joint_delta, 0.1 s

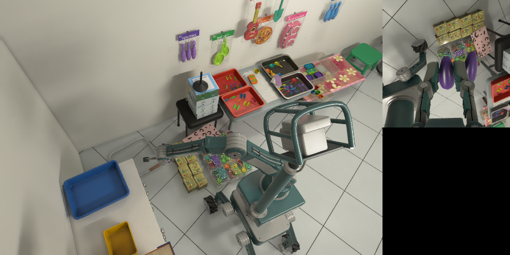R joints -60 45 75 -17 55 -9, 379 527 898, 25 -3 -97, 94 -21 26, 17. Base. Camera -292 694 2307, 49 -24 -84, -41 -91 2

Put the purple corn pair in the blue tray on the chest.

R500499501500499500494 B500557500
